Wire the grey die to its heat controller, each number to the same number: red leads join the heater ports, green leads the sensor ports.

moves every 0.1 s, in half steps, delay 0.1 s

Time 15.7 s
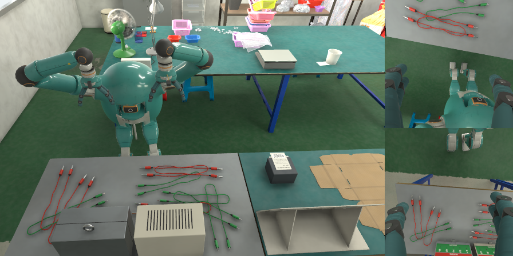C541 R387687506500600500598500518126t500425646i512574647m488574647e317654510 L473672496500600501402501482126t500575645i512426647m488426647e516648545

hold
R500496500e503502494 L500496500
R500484502e508506483 L500484502e500486502
R500470502e511500477 L500470502e498472504
R500458502498500500500e512488479 L500456502498500500500e495460506
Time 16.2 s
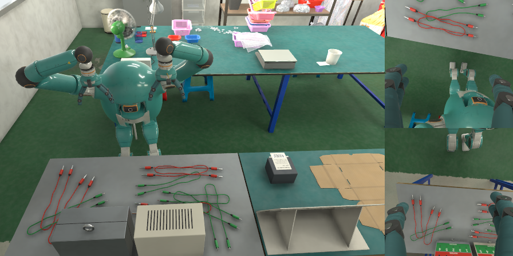C541 R387684507500600500598500518126t500425646i512574647m488574647e318654508 L473669496500600501402501482126t500575645i512426647m488426647e516647546

R500450502e514480483 L500446504e493456505
R500446502e515474488 L500444504e491450507
R500452502e509470495 L500452502e493452507
R500458502e506466499 L500458500498500500500e495456506
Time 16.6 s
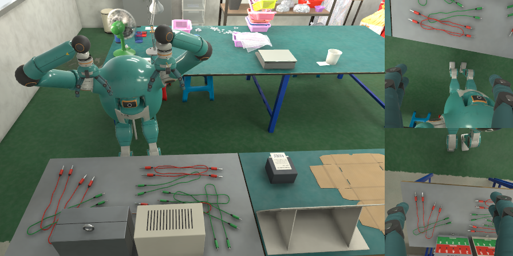C541 R387673507500600499598500518126t500425646i512574647m488574647e321650505 L473657497501600500402500482126t500575645i512426647m488426647e514637547

R500458502498500500500e504466500 L498458502e495458506
R500458502e504464502 L498456502e493456507
R500458500e503462506 L500456502e493456507
R500456500e501460510 L500456502e493456509
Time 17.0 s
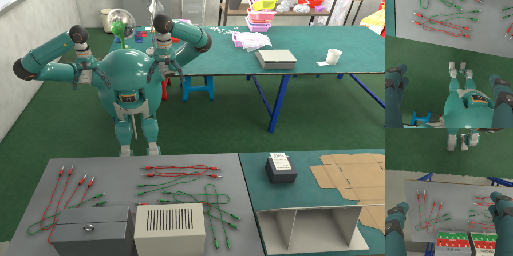C541 R387663508500600498598500518126t500425646i512574647m488574647e322642505 L473647497501600499402500482126t500575645i512426647m488426647e513627549

R500460502e501460512 L500462500e493460507
R500462502e498460516 L500462500e491460507
R500466498e498462516 L500466500e491462507
R500468496e498462520 L500470496e489464507
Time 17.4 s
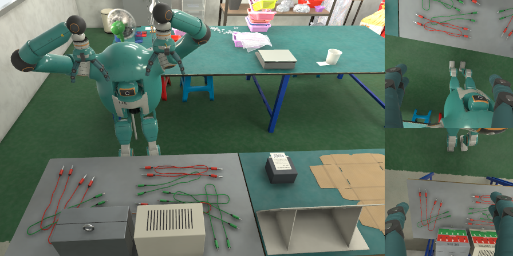C541 R387655508500600498598500518126t500425646i512574647m488574647e322633508 L473640497501600499402500482126t500575645i512426647m488426647e511618550

R503478494502500500500e495466524 L501482492502500500500e487466511
R503498492504500500500e499486512 L503500490504500500500
R501506492 L503508490
R501508494
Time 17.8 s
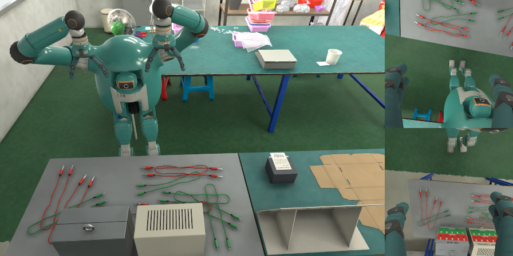C541 R387650507500600500598500518126t500425646i512574647m488574647e322627512 L473635497500600500402500482126t500575645i512426647m488426647e509611552

hold
hold
hold
R498498502500500500500 E501508
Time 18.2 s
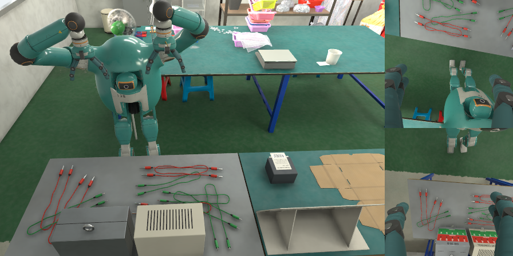C541 R387652506500600500598500518126t500425646i512574647m488574647e322628511 L473636495500600501402500482126t500575645i512426647m488426647e509612551

E505532
R500498500 E511565
L500498502 E516597
E520616
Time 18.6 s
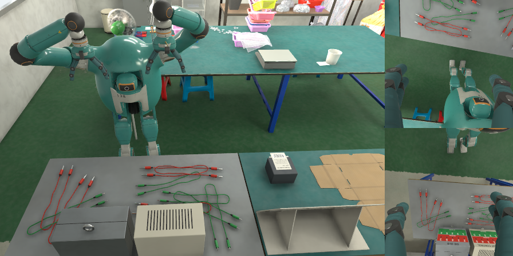C541 R387652506500600501598500518126t500425646i512574647m488574647e322628511 L473636496500600501402501482126t500575645i512426647m488426647e509612551

E520617
E517600
E511568
hold
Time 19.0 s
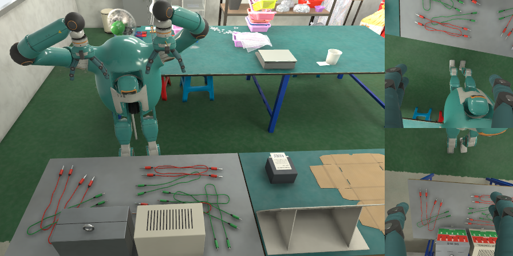C541 R387652506500600500598500518126t500425646i512574647m488574647e322628511 L473636496500600501402500482126t500575645i512426647m488426647e509612552

hold
hold
hold
hold
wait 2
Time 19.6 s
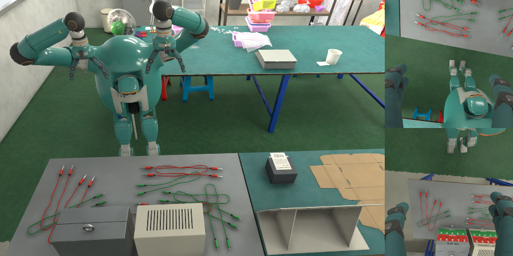C541 R387652506500600500598500518126t500425646i512574647m488574647e322628511 L473636496500600500402500482126t500575645i512426647m488426647e509612552

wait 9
B503501503
B510505511
B519510520
B527515530
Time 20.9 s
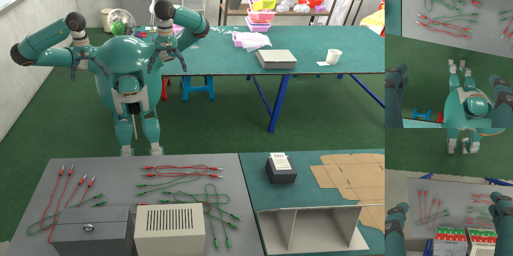C541 R390651504500600500598500520126t500425646i512574647m488574647e324628509 L476636496501600500402501480126t500575645i512426647m488426647e510612551

B535519539
B542523546
B548527552
B553530558
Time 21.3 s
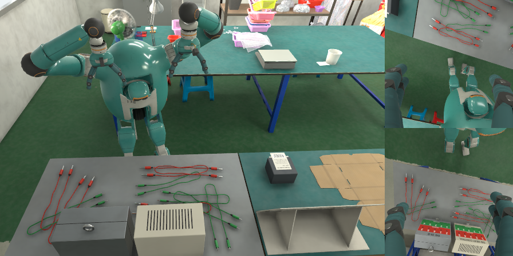C541 R414651488500600500595500532126t500425646i512574647m488574647e345628487 L501636490501600500405501468126t500575645i512426647m488426647e526612551

B556532562
B558533564
B558534565
B558534565
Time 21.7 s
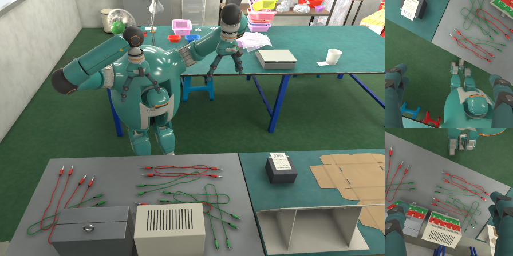C541 R454652470500600500587500549126t500425646i512574647m488574647e385628457 L539636488500600501413500450126t500575645i512426647m488426647e551612552

B557533563
B554531560
B549528555
B544525549
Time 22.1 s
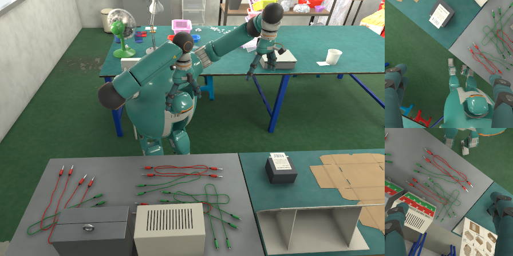C541 R497652460499600500576500565126t500425646i512574647m488574647e432628434 L577636494500600501424500435126t500575645i512426647m488426647e577612560

B538521542
B531517534
B522512525
B514507516
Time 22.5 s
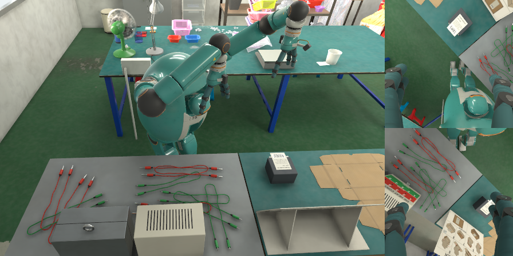C541 R525652459499600500568500573126t500425646i512574647m488574647e466628424 L600637502500600501432500426126t500575645i512426647m488426647e593612568

hold
hold
hold
hold
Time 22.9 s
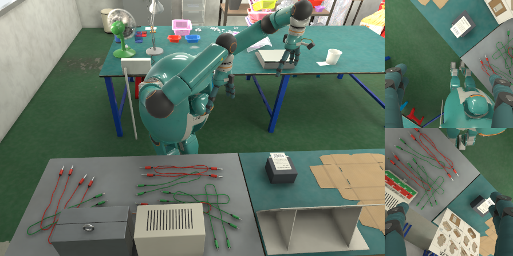C541 R527651459500600500566500575126t500425646i512574647m488574647e474628422 L602636503500600501434500425126t500575645i512426647m488426647e596612570

hold
hold
hold
hold
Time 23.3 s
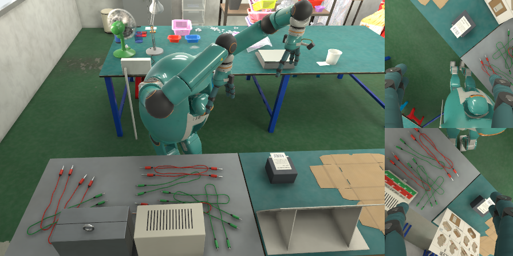C541 R528652459500600500567500575126t500425646i512574647m488574647e473628422 L602636503500600501434500425126t500575645i512426647m488426647e596612569

hold
hold
E498499
E483495
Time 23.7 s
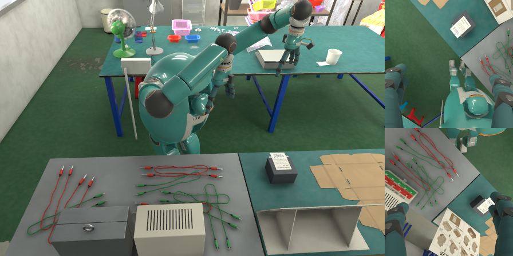C541 R528651459500600500566500575126t500425646i512574647m488574647e474628422 L602636503500600501434500425126t500575645i512426647m488426647e596612569

E454489
E420481
E391474
E375470
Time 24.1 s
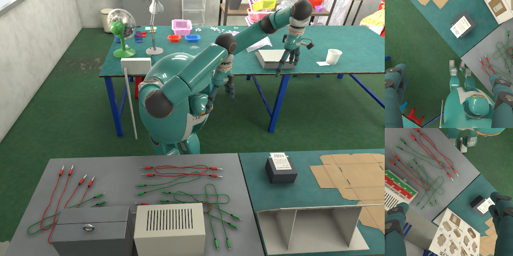C541 R528651459500600500567500575126t500425646i512574647m488574647e474628422 L602636503500600501434500425126t500575645i512426647m488426647e596612569

E374470
E389474
E418481
hold
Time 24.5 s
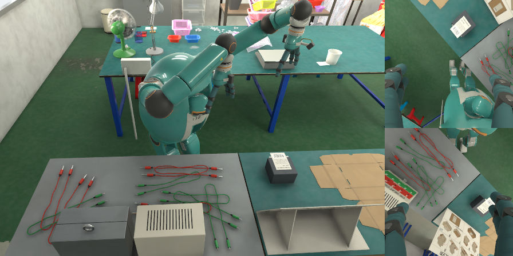C541 R528651459500600500567500575126t500425646i512574647m488574647e474628422 L602636503500600501434500425126t500575645i512426647m488426647e596612569

hold
hold
hold
hold
hold
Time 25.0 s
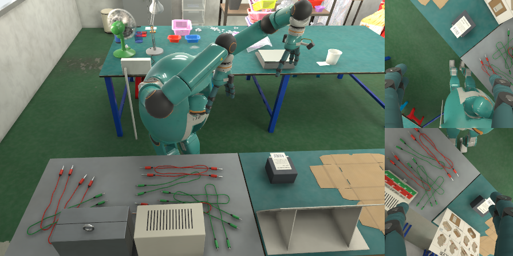C541 R528651459500600500566500575126t500425646i512574647m488574647e474628422 L602636503500600501434500425126t500575645i512426647m488426647e596612569

hold
R496506498500506500500t500506500i500494500m500494500 L502500506
R488516493500514500500t500512500i500488500m500488500e472494497 L507500514e497494516
R473540483498534498500t500511500i500489500m500489500e434486495 L517500531e494488536
R455562474498554498500t500509499i500490499m500490499e410494492 L524498547e494488552
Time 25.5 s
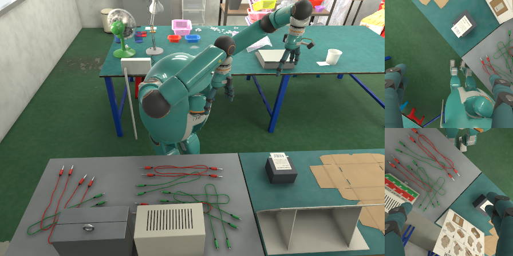C541 R526654458500600500572500569114t500434646i512565647m488565647e471627422 L604636506500600501434501425126t500575645i512426647m488426647e596611571

R441578467498568498500t500507500i500489500m500489500e402512488 L529498561e493486560
R438588461498576498500t500506500i500489500m500489500e404526488 L535500568e497496562
R438592459496580498500t500506500i500488500m500488500e406530494 L535502568e503508558
R438594461496580500500t500506500i500489498m500489498 L537502568e508514550
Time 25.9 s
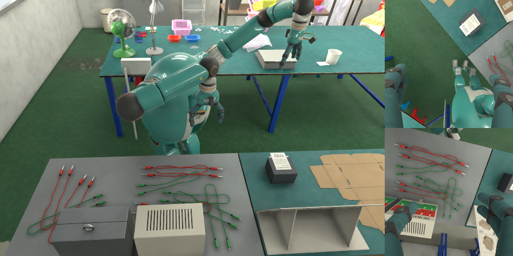C541 R513672450501600497597500523093t500442646i512552647m488552647e450629420 L610636519500600500434500425126t500575645i512426647m488426647e595609583

R438592461498580500500t500507499i500489493m500489493 L535498568e506516550
R436592461498580500500t500508500i500488488m500488488 L535500570e502514550
R434594461496580502500t500509498i500488486m500488486 L535502568e494508550
R436592459496580502500t500509495i500489490m500489490 L535500568e488500546
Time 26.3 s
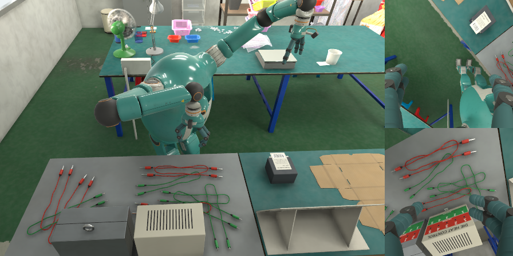C541 R501690443499600495596500471072t500450645i512539641m488539641e431636421 L617636532500600500434500425126t500575645i512426647m488426647e596612595

R438590459498580502500t500509491i500489495m500489495 L533500564e486498541
R438592459498580504500t500510488i500490498m500490498 L530500555e488502536
R436592459498582504500t500512489i500487500m500487500 L518500537e491500524
R436594459498580504500t500510493i500495500m500495500 L511502519e495502512
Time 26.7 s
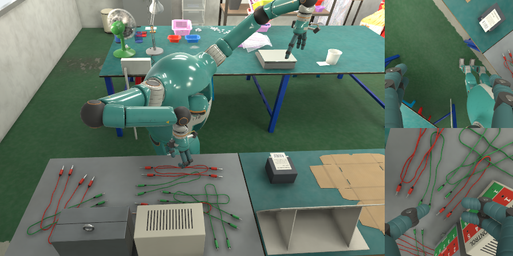C541 R485713433493600496555501417043t500464635i512524631m488524631e418641425 L625636547500600500434500425126t500575645i512426647m488426647e593613604

R438592459498578504500t500508496i500495500m500495500 L504500506e498500504
R442588463498574502500t500506499i500497500m500497500
R453584470498558502500t500505500
R467582479498542502500t500507500
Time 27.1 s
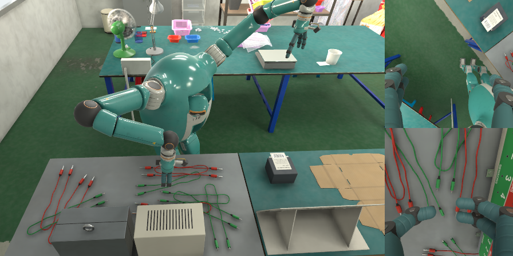C541 R471733425489599500501500400026t500474629i512517631m488517631e410643429 L626636548500600501434500425126t500575645i512426647m488426647e593613606

R484564489500522502500t500506500
R496544496t500505500
R500522500t500502500
Rt500503498i500496498m500496498
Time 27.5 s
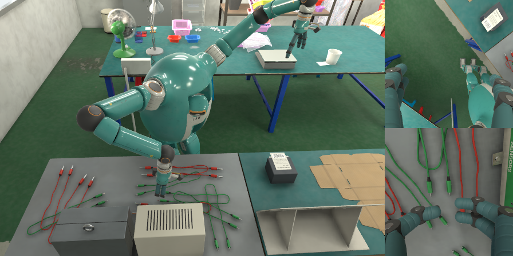C541 R468745424488599502487500401019t500480630i512516631m488516631e413646427 L626636548500600501434500425126t500575645i512426647m488426647e593613606

Rt500503500i500499500m500499500
Rt500504498i500497498m500497498
Rt500501501i500501501m500501501
hold
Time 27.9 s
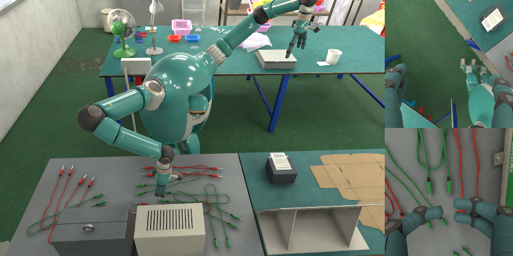C541 R468745424488599502488500401013t500484629i512514630m488514630e413647427 L626636548500600501434500425126t500575645i512426647m488426647e593613606

Ri500502501m500502501
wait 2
R502504500
R502512498
R506530498
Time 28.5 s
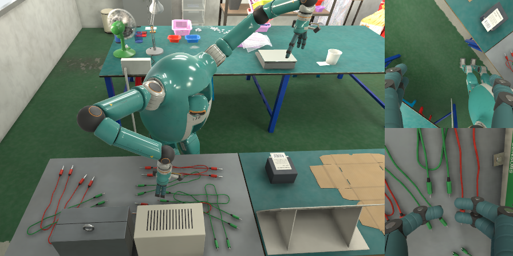C541 R468746424488599502488500401015t500483630i512516631m488516631e413647426 L626636548500600501434500425126t500575645i512426647m488426647e593613606

R510546496
R510556494
R510558494
R508552496498500498500
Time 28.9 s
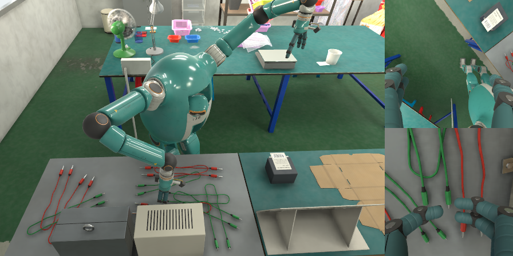C541 R470755423488599502488500401015t500483630i512516631m488516631e418651422 L626636548500600501434500425126t500575645i512426647m488426647e593613606

R506542498
R502532500
R500526500
R500516500
